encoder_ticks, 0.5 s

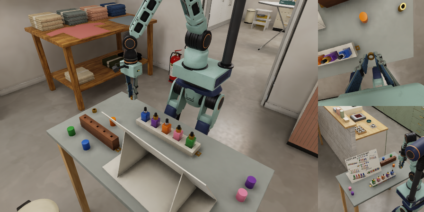R joints 1 25 -25 127 19 32 -41, 380 -148 121, 1 0 -100, 1 -100 0, 24. Torso joints 410. Base. Camera 994 540 701, -63 -52 -58, -65 76 2
2057,2328,1762,3490,2269,2411,1582,24,410,0,0,2048

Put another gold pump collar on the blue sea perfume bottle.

1871,2275,1762,3495,2219,2451,1807,13,410,0,0,2048
